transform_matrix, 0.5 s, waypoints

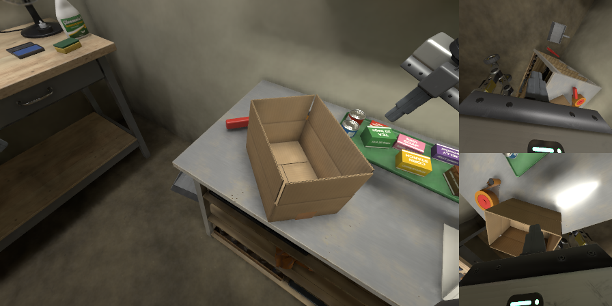R 387 -353 1092, 22 13 -97, -84 -48 -26, 0. L 388 351 1092, 22 -13 -97, 84 -48 26, 0. Base. Head -6 50. Camera 117 -9 1343, 64 -7 -77, -11 -99 0
right matrix: 0.497 -0.838 0.224 0.387 -0.868 -0.480 0.128 -0.353 0.000 -0.258 -0.966 1.092; gripper: 0.000
left matrix: 0.500 0.837 0.223 0.388 0.866 -0.484 -0.127 0.351 0.002 0.257 -0.967 1.092; gripper: 0.000
base: 0.000 0.000 0.000
head: -0.110 0.874

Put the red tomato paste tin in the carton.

right matrix: 0.497 -0.838 0.226 0.386 -0.868 -0.480 0.129 -0.353 0.001 -0.260 -0.966 1.093
left matrix: 0.500 0.836 0.227 0.388 0.866 -0.484 -0.127 0.351 0.003 0.260 -0.966 1.092
base: 0.009 0.000 0.005
head: -0.107 0.872
